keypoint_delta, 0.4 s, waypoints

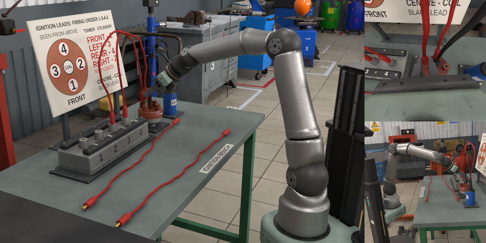R -129 428 1455, -72 66 22, 29 -1 96, 15. Base. Camera 1397, 0 35 94, 100 0 0

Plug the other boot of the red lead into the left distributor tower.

R498503499503498516494498487 B500500500
